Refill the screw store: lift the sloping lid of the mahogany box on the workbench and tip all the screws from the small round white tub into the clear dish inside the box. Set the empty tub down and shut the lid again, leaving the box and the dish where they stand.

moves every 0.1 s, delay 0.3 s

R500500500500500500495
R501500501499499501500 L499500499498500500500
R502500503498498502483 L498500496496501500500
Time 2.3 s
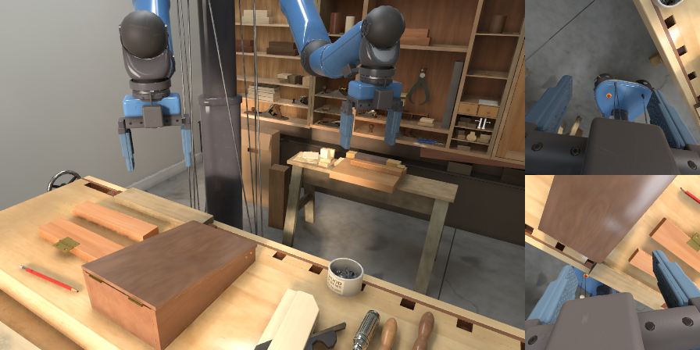C525 R451566411500600500403500477094e433529486 L555564436500600500403500477094e538529510

R504500506496496503500 L496501492493502499500
R506501507493495505473 L495502488490503498497
R508502509491493507500 L493503484486504498500
R511502511490490509473 L491504480482505498500
R513502512488488511500 L489504475478506498500
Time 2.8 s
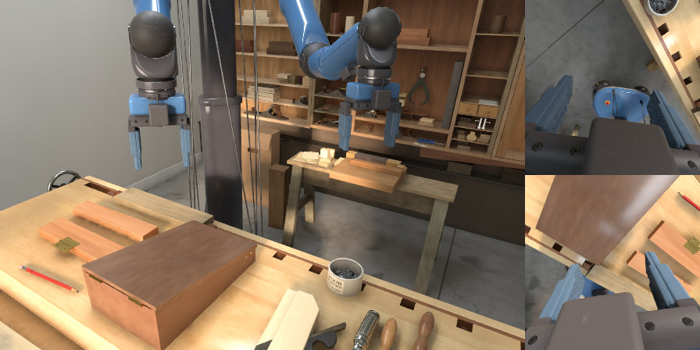C525 R452567413495600493404493472063e435534490 L554565432501599490402499480091e537532512

R514502514486486512485 L488504471475506497500
R516502515484485513500 L486504469473506497500
R517502516483484515500 L486503469472505497500
R517502516483483516500 L487502472474504497500
R518501516483482515500 L488502476477503497500
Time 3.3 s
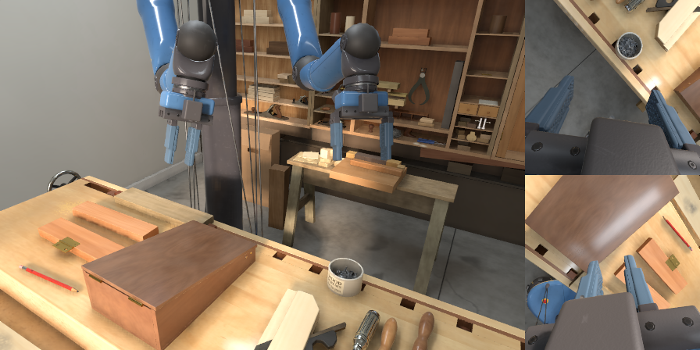C525 R460568420480592467417466456030e441546506 L548568418502587450400497491091e532543522

R518501515484483514500 L489501479480502498500
R517501515485484514500 L492501483484502498500
R515501513486486513500 L494501487488501499500
R514500511487488511500 L495501491491501499500
R512500509490489509500
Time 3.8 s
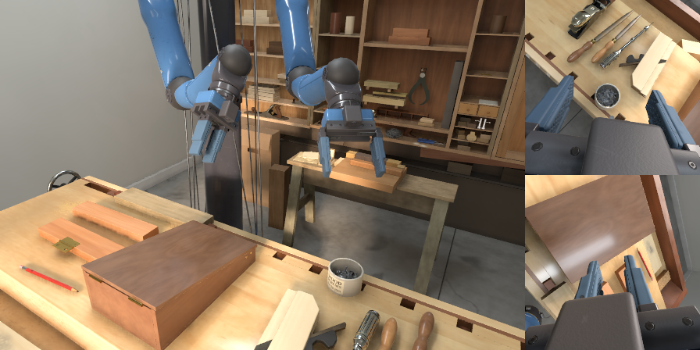C525 R470569428472569433448431450030e440558526 L542568405502560420400500498091e529550529

R509500508492491508500 L499500499498500500500
R507500506493494506500
R505500504495496504500 L500500500
R503500502498498502500
R501500501499499501500
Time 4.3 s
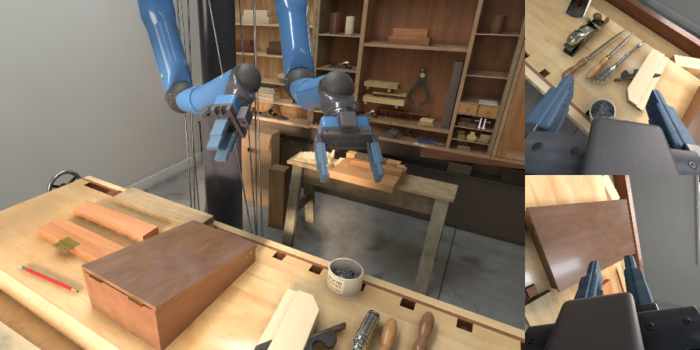C525 R476569433476550417470415457030e436562537 L540569403501553415400500498091e528551531

hold
hold
hold
R499501500 L500501500
R499506500e500506500 L500506500e500507500
R500513501e500514500 L500513500e500514500
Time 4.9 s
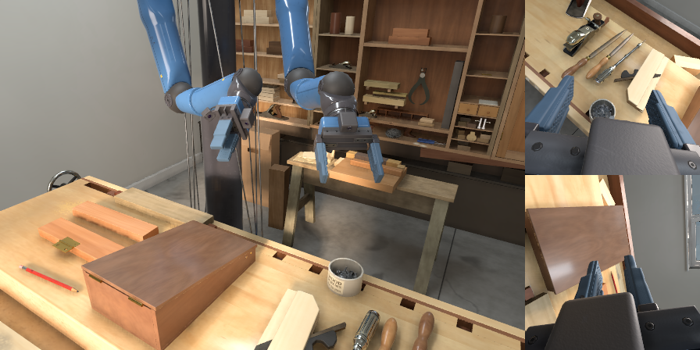C525 R476569434477548415473413458030e436563538 L540569403501553415400500498091e528550531

R500519500e501519500 L500519500e500520500
R500523500e500521500 L500522500e500521501
R500525500e499521500 L500525500e500522501
R500524500e500521500 L500525501e500521501
R500521500e500520500 L500522501e500521501
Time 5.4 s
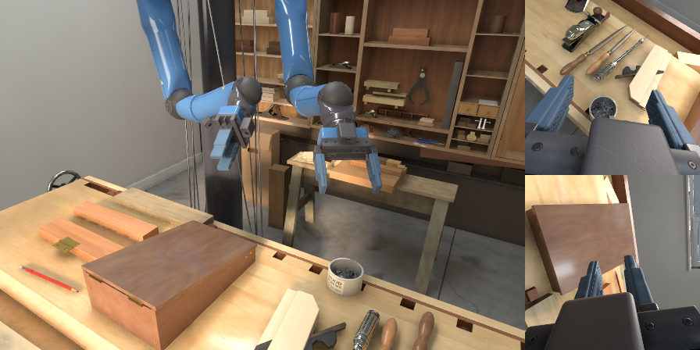C525 R476577434477548415473413458030e436570538 L540577403501553415400500498091e528558531

R500518501e500520499 L500518500e500520500
R500518501e500520500 L500518500e500520500
R500520500e500520500 L500519500e500520500
R500521500e500520499 L500520500e500520500
R500519500e500520499 L500519500e500520500
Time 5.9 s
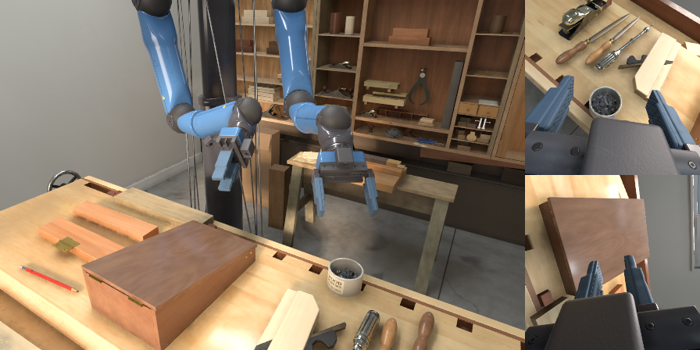C525 R476589434477548415473413458030e436582538 L540589403501553415400500498091e528569531

R500519500e500520500 L499520500e500521500
R500520500e500520500 L499520501e500521500
R500519500e500520500 L500519501e500520500
R500518500e500520500 L500519500e500520500
R500517500e501520499 L500518500e500520500
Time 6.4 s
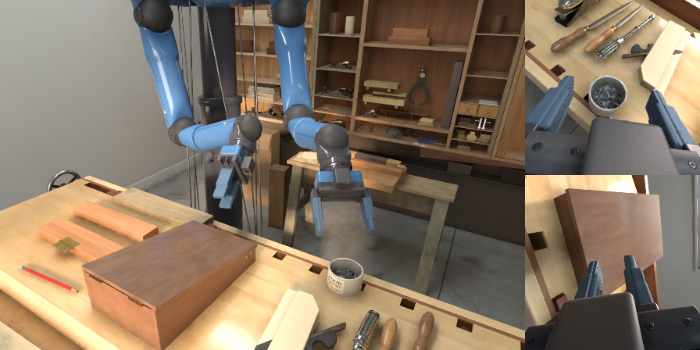C525 R476600434477548415473413458030e436593538 L540601403501553415400500498091e528581531

R500514501e501520499 L500513500e500520499
R499508501e501513499 L500507500e500513499
hold
hold
hold
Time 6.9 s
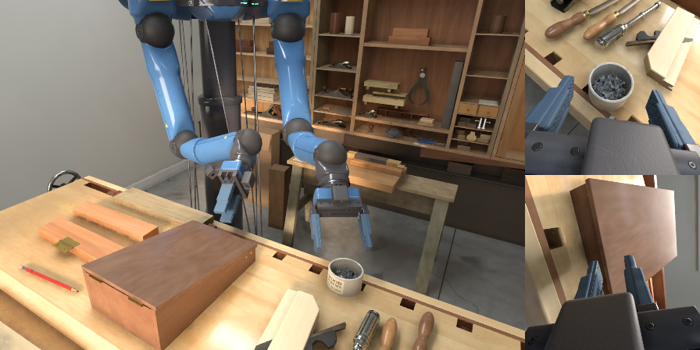C525 R476609434477548415473413458030e436603538 L540609403501553415400500498091e528591531

hold
hold
R498506495 L500505496
R496511491 L500509491
R494511489 L500513487
R493508489 L500515485
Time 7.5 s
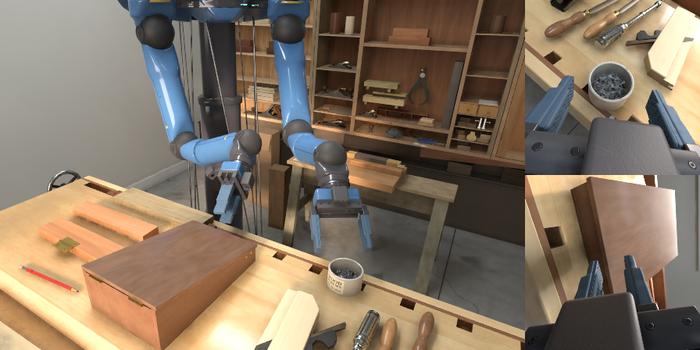C525 R476609433477548415473413458030e436603538 L540609402501553415400500498091e528590530

R494502492 L500514486
R496496494 L500511489500500500497
R498490498 L501509491
R500484500501500500500 L501507493
R500477500502499498500 L500503496
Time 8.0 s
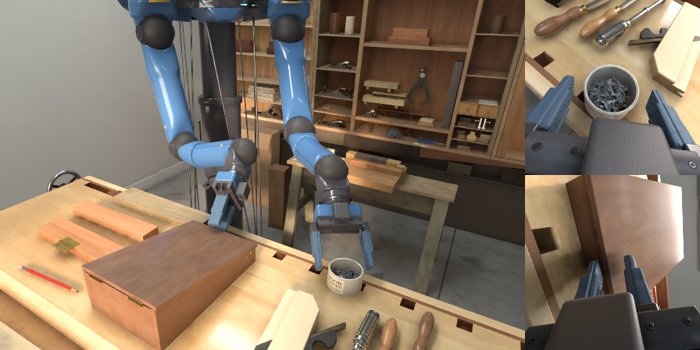C525 R473612428477548415473413458030e435602536 L540616395501553415400500498091e529585524

R500472500503498497500
R499465499503498496500
R499459497503498496500
R497453494504498496500 L500500501500500500497
R495450491504498496500
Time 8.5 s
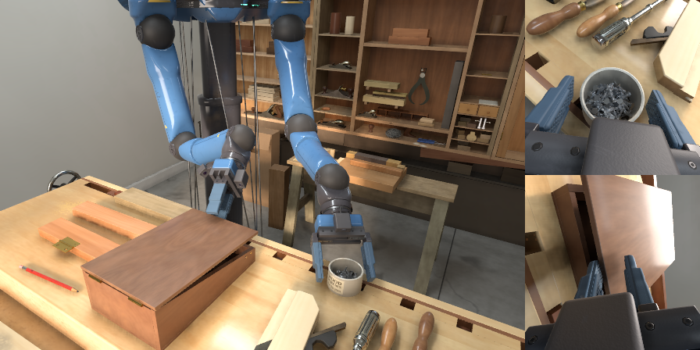C525 R473601428480552417471416454030e437601533 L540619393501553415400500498088e529583522

R493450487504498495500 L500500500500500500497
R490451484504498495500
R488452481504498495500 L500500500500500500497
R486455478504498495500
R484458475504498495500 L500500500500500500497
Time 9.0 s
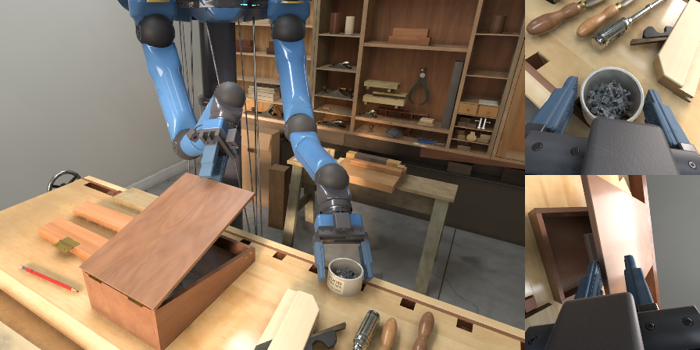C525 R470576423488560420466422447030e444593517 L540619393501553415400500498082e529583522

R483460472504498495500
R481463470504498495500 L500499500500500500497
R479466468504498495500
R478470465504498495500 L500500500500500500497
R477474463504498495500
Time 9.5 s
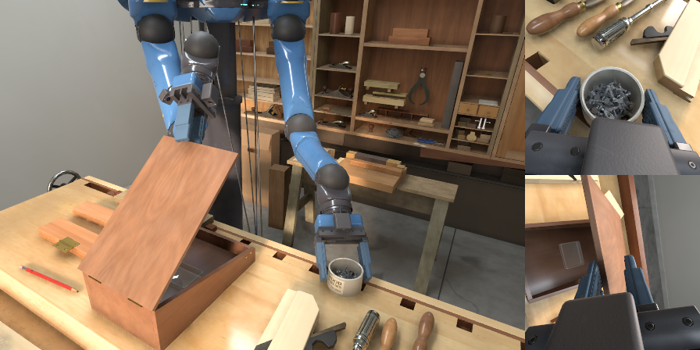C525 R462552410498566425461430439030e443576495 L540619393501553415400500498073e529583522

R475478461503498495500 L500500500500500500497
R474482459503498494500 L500498500
R474487458504498494500 L500493500500500500497
R474490458504499494500 L500487500
R475493460503499495500 L501479499
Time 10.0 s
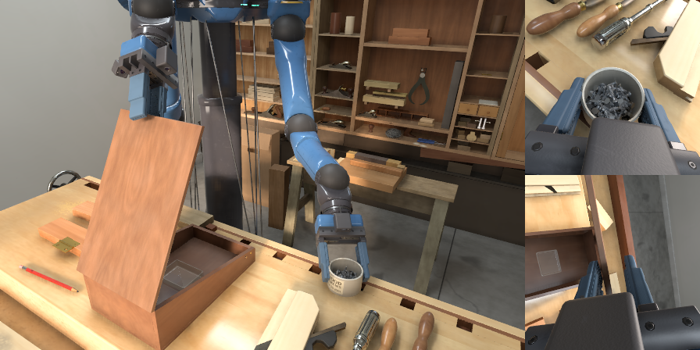C525 R449538390507572431458439433030e433556478 L540619393501553415400500498067e529583522

R477496463503498495500 L503474499
R480499468502499496500 L504476498
R483500473502499496500 L504483498
R487502479501499497500 L502491499
R491502485501500498500
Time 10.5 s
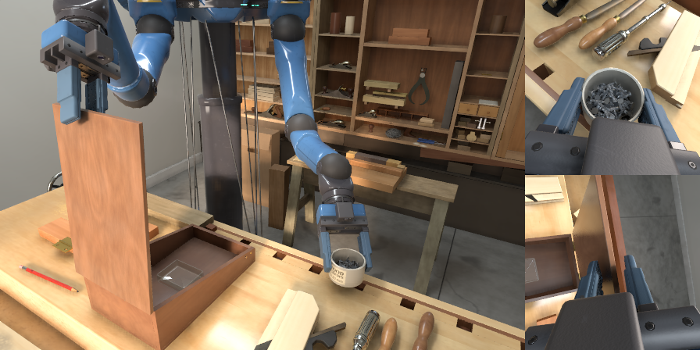C525 R435534368517576437454450427030e421535469 L541610392501553415400500498067e530582521

R496502492 L500499501
L500499501
hold
hold
hold
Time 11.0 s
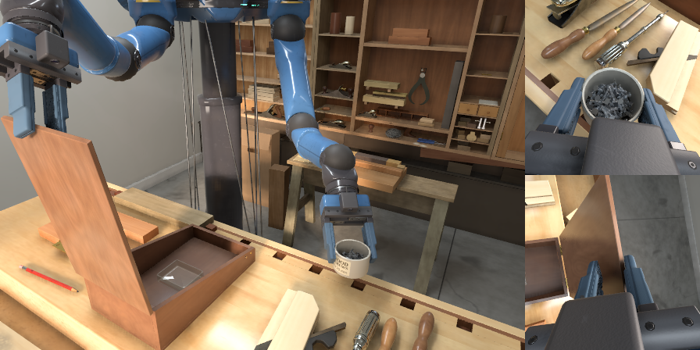C525 R430534359520577439452453425030e417524467 L542607392501553415400500498067e530582520

L493496501500499502500
L486493501500498505500
L476490501501498509500
L468488501501497512500
L460488502502496516500
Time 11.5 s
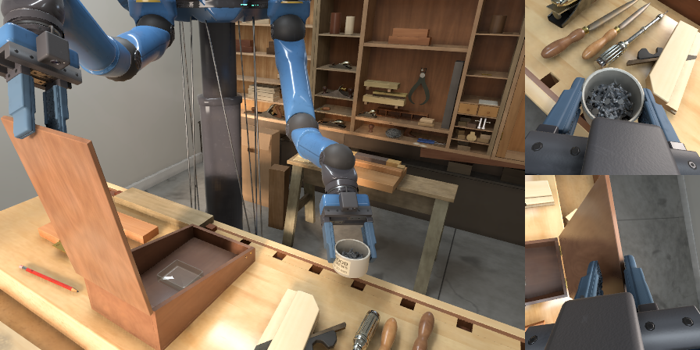C525 R430534359520576439452453426030e417525467 L540606392501553415400497497067e529582521

L454490502503495518500
L450491502503494519500
L450493502503494519500
L450496502504494519500
L450497502505494518500
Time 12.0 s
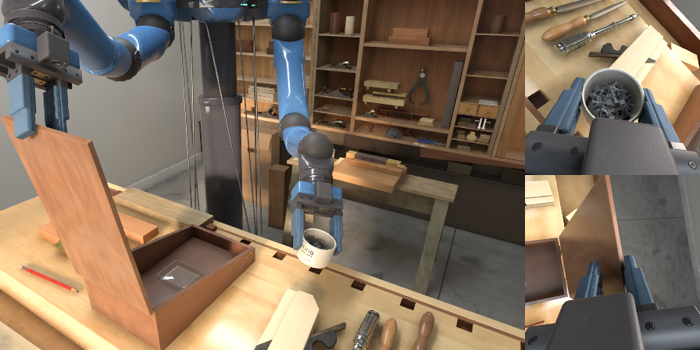C525 R430534359520576439452453426030e417525467 L520600393492556417405470489067e521582520

L450497503506494518500
L450496502506494518500
L450496502506493518500
L450498503507493518500
L450498503507493517500
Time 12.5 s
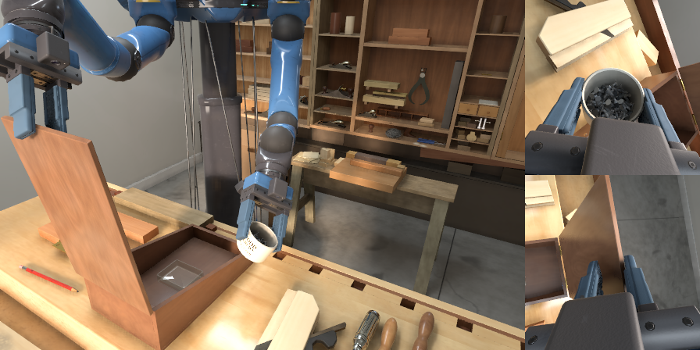C525 R430534359520577439452453426030e417525467 L492599394482559422423442474067e512579518

L450500503508493517500
L450502503508493517500
L452504503508493516500
L456508503508493515500
L463510501508492515500
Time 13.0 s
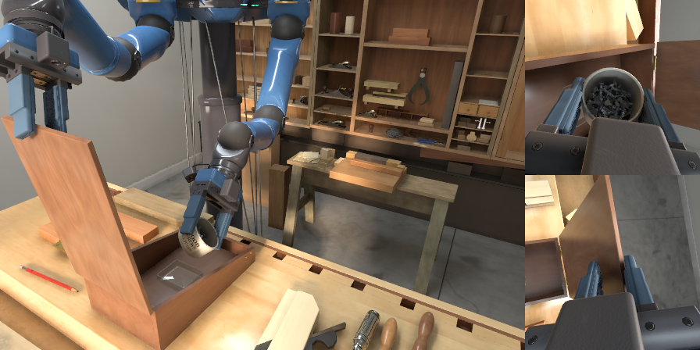C525 R430534359520576439452453426030e417525467 L464599395472563427450426455067e501573514

L479510500507490515500
L496507498506489514500
L505508497505489513500
L506508496504488514500
L505508497504488514500
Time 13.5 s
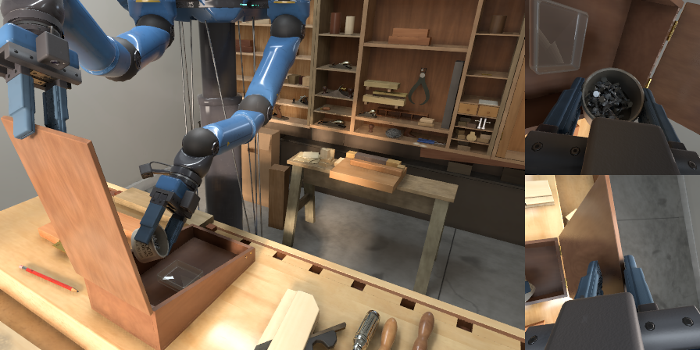C525 R430534359520576439452453426030e417525467 L446604396466564431481424438067e494566511

L505506497504489514500
L505505498504490513500
L505503498504490513500
L504502499503491511500
L503501499502493509500
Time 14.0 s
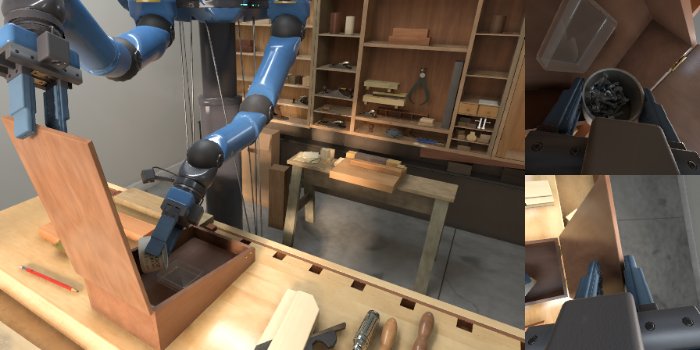C525 R430534359520576439452453426030e417525467 L448608394464561429515429431067e496566511

L502501500502494508500
L502501500502495508500
L502501500502495508500
L503501500502495508500
L503500500501495507500
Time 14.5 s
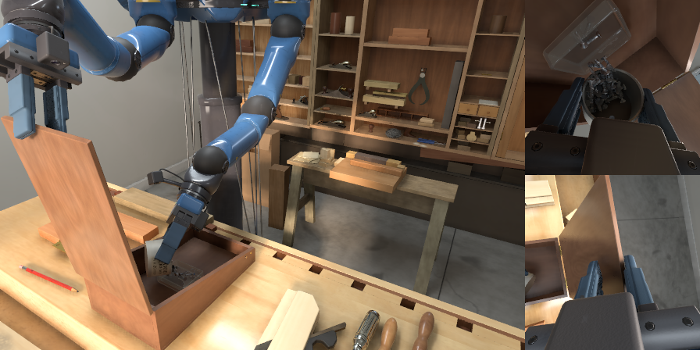C525 R430534359520576439452453426030e417525467 L450609393464558427538438431067e497567511

L503499499501495507500
L502499500502495508500
L502500500502494508500
L503500500502494508500
L502499500502495508500
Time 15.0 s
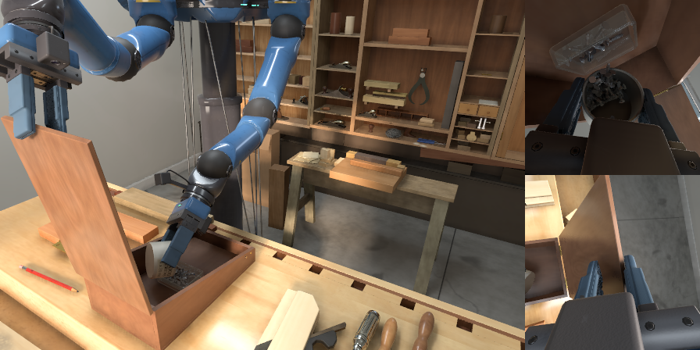C525 R430534359520576439452453426030e417525467 L451610392462555426553447434067e498569512

L503499500502495509500
L503499500502495509500
L503499500502494509500
L502499500502494510500
L502499501502494511500
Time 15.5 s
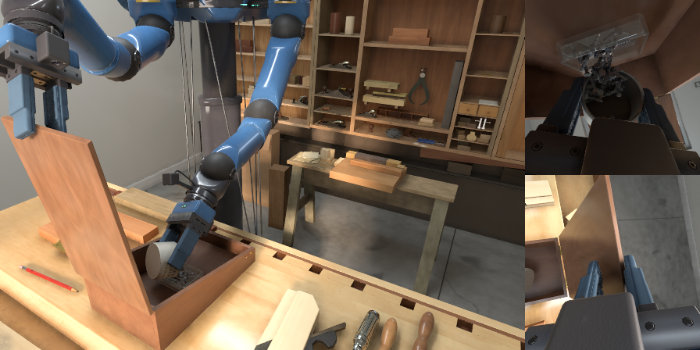C525 R430534359520576439452453426030e417525467 L453610392462553424567460438067e499570513

L503499501502494511500
L503500501502493512500
L503499500502493514500
L502499500502493514500
L502499500502494512500
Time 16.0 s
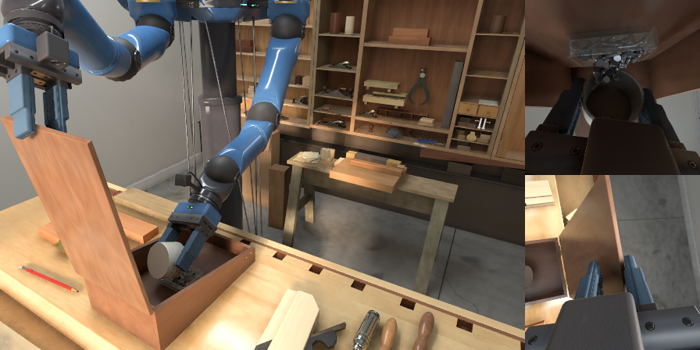C525 R430534359520576439452453426030e417525467 L454610392460548422581477445067e500573515

L502500501502496509500
L502499500501497506500
L500496499501498503500
L499493499
L499490500
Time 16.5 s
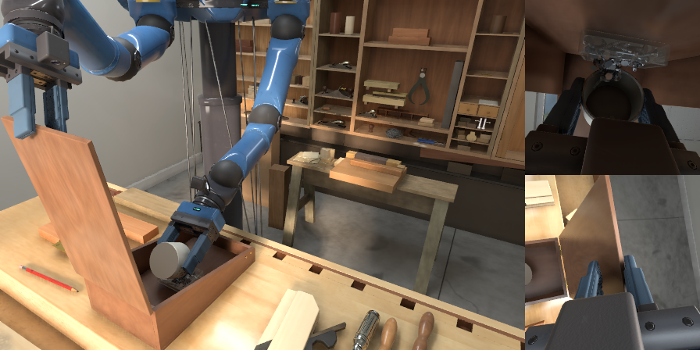C525 R430534359520576439452453426030e417525467 L455610392459543419589498454067e502575516

L500490500
L500493501
hold
hold
L500500500
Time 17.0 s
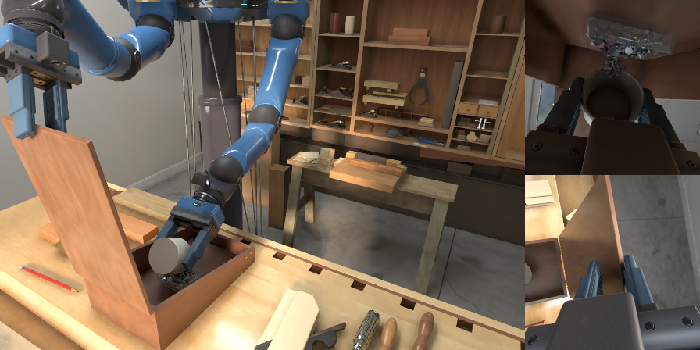C525 R430534359520576439452453426030e417525467 L455606392459543419589500455067e501575516

hold
hold
hold
L501500500496505492496
L501500501493509483509
